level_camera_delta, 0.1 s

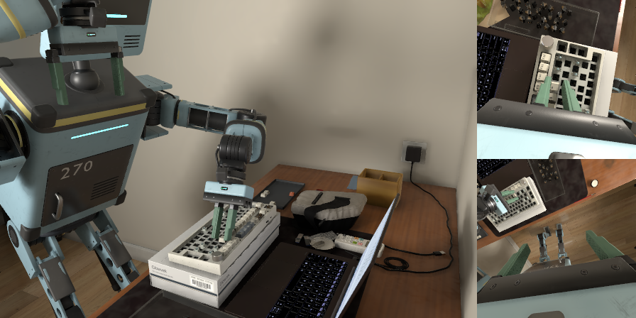R -281 103 737, 1 100 0, -61 0 -79, 110. L -51 452 810, -18 87 -46, -89 6 46, 22. Base. Camera 1319, -1 31 95, 100 2 0

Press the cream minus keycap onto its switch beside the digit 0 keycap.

R500500500 L500500500500500500497 B500500500
